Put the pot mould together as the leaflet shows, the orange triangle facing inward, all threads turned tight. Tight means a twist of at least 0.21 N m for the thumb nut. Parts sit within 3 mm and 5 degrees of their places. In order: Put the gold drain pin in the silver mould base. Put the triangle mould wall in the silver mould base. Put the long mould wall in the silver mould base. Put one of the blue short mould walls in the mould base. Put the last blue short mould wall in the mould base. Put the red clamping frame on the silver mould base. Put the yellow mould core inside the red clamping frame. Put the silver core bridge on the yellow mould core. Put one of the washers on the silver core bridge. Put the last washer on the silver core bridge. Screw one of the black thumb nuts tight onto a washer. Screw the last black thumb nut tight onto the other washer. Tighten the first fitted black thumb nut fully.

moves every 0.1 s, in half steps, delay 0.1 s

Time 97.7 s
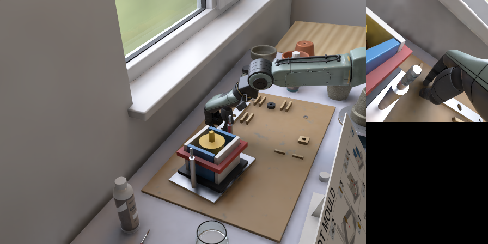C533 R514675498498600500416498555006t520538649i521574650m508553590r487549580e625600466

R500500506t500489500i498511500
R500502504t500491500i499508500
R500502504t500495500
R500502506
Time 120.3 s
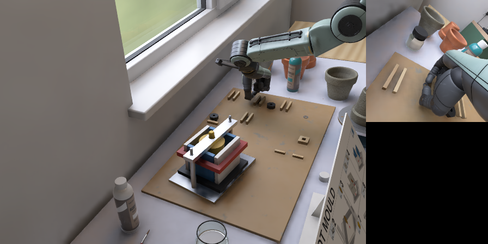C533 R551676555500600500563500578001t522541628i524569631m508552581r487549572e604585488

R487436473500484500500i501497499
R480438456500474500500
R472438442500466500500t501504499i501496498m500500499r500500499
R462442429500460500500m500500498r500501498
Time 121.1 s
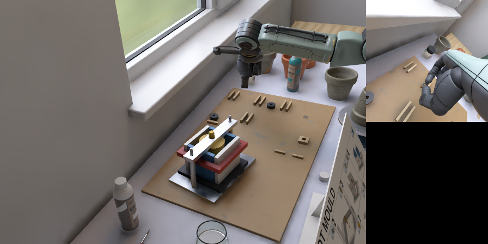C533 R538650529501600500516499599001t523541629i524568631m508553578r487551570e620597470

R449474404500444500500
R451480401500442500500
R448482400498442501500
R448486400498442501500
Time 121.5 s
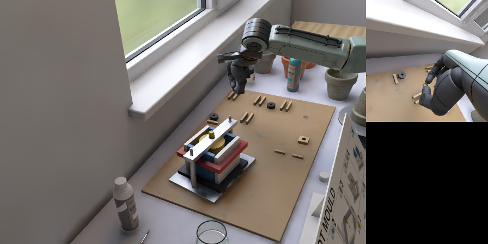C533 R527644508501600501473499596001t523541629i524568631m508553578r487551569e623599464

R449488402498442501500
R448490400498442501500
R448492400498442501500
R448494400498442501500
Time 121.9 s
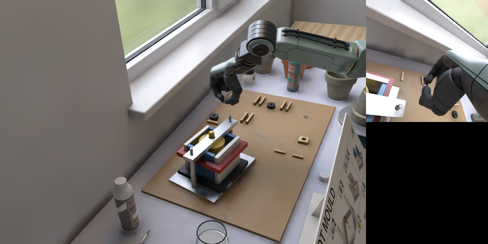C533 R517642489501600501439500579001t523541629i524568631m508553578r487551569e623599461

R448496400496442502500
R447498398496442502500
R447500398498442501500
R448502400498442501500
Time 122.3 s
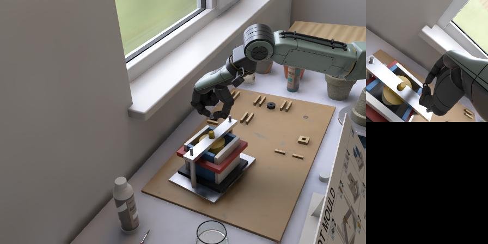C533 R505641464501600501409501541001t523541629i524568631m508553578r487551569e617597457

R449504402496444502500
R455506412496450502500
R461506427498456501500
R472506449498468501500
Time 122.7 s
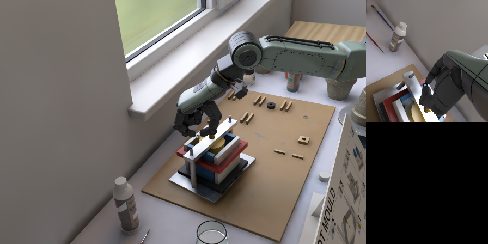C533 R494642445501600501400501502001t523541629i524568631m508553578r487551569e608593454

R483506468497482503500
R494504485497492503500
R498500496498498501500t500504498
Rt500503498i500497499m500500501r500499501
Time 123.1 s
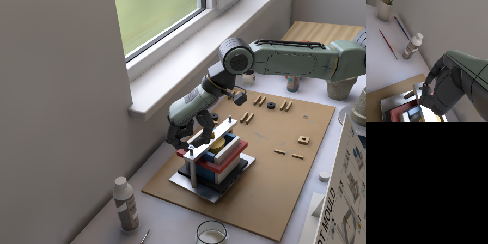C533 R491643438500600500401500490001t523541629i524568631m508553578r487551569e606592454

Rm500500502r500499502
Rm500500503r500499503
R499502503t500503499
R499504503
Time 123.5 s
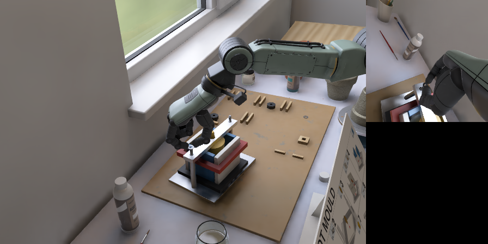C533 R491643439500600500401500490001t522541629i524569631m508553580r487550571e606592454

R499508503499500498500
R498514501
R500520500
R500522500
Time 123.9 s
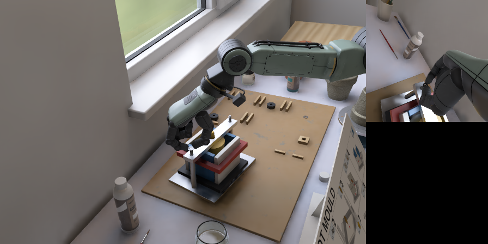C533 R491645439501600500401501490001t522541629i524568631m508553581r487550572e605591454

R500520500
R500514500
hold
R500504500
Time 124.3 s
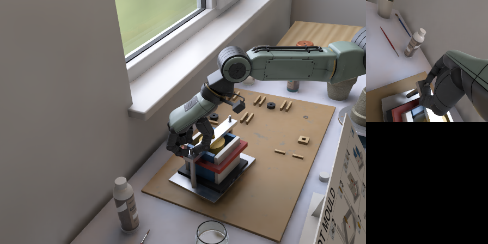C533 R491649439501600500401501490001t522540629i524568631m508553581r487550572e605591454

hold
hold
R500502500t500502499i500499499
Rt500501500i500499500
R500500500t500499500i500501500
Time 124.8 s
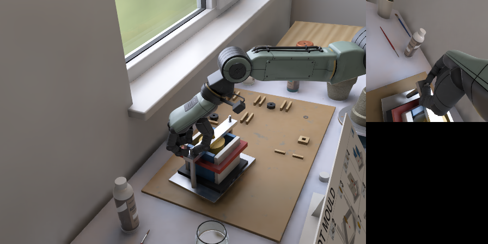C533 R491649439501600499401501490001t522540629i524568630m508553581r487550572e605591454

R500496500
R500484500t500498500i500502500
R500470500t500497500i499505500m500500502r500499503
R500448500t500494500i499508500m500499504r500499505
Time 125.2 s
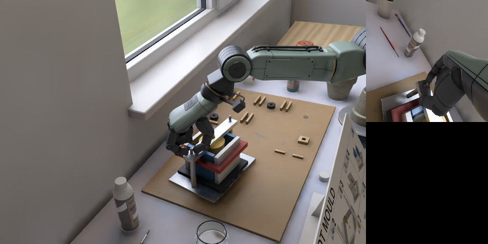C533 R491647439501600500401501490003t522539629i524570631m508553581r487550572e606591454

R501432502t500493501i499508500m500498505r500499505
R511436511502498499500t500497500m500499504r500500504
R526454522t500499499m500501504
R549476540500496500500
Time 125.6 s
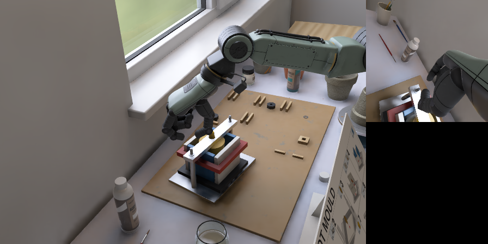C533 R492634441501600500401501489013t522533630i523578631m508551587r487549578e607592455

R568494560500494500500m500501502
R581510570499494498500
R584518571499494498500
R584526571499494498500
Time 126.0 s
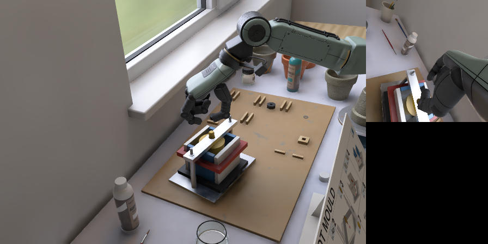C533 R505633451500600500401500486013t522533628i523579631m508553589r487549579e618597459

R584530571499494498500
R584532571499494498500
R583534570499494498500
R583534570501494497500
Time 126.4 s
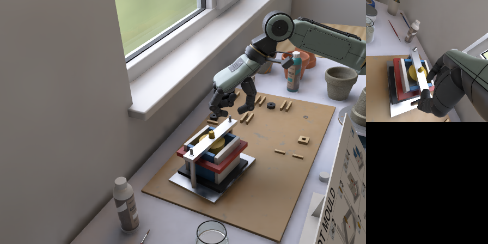C533 R526639469500600500402500481013t522533628i523579631m508553589r487549579e638603462

R581536570501494497500
R580538569502494499500
R582538568502494499500
R582538568499494498500
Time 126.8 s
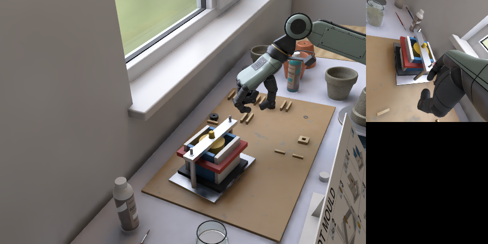C533 R541646482500600500403500477013t522533628i523579631m508553589r487549579e648604462

R580540569499494498500
R578540567501494497500
R578542567501494497500
R578542569501494497500
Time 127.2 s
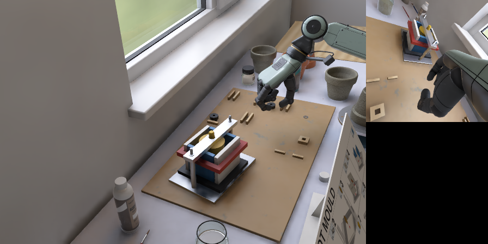C533 R559654497500600499404499472013t522533628i523579631m508553589r487549579e656605459

R580544569501494497500
R580544567501494497500
R576544564501494497500
R567540557
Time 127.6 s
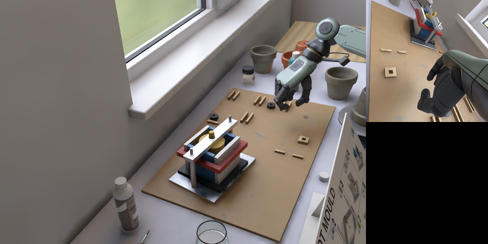C533 R579665513499600499406499467013t522533628i523579631m508553589r487549579e656605459

R555534549501496497500
R538524534
R521516519
R509510507
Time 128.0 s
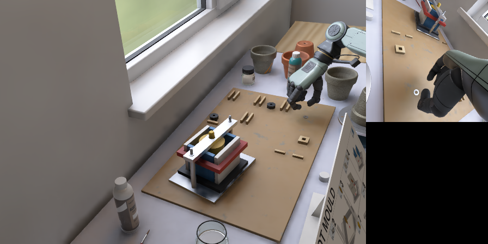C533 R590671522499600499406499465013t522533628i523579631m508553589r487549579e655605462

hold
hold
hold
R502510499
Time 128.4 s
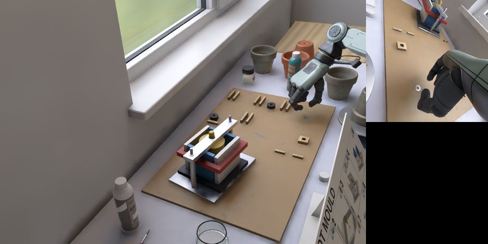C533 R590672522500600500406500465013t522533628i523579631m508553589r487549579e654605462

R503520497
R504524494
R503524492
R504524494
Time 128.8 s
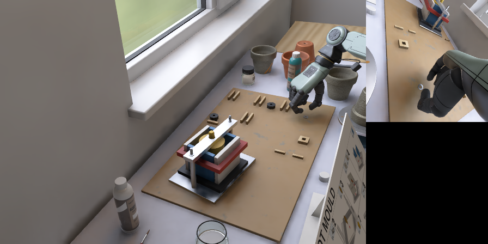C533 R591676522500600499406500465013t522533628i523579631m508553589r487549579e655605461

R501520497
R500516500
R500510500
R500506500
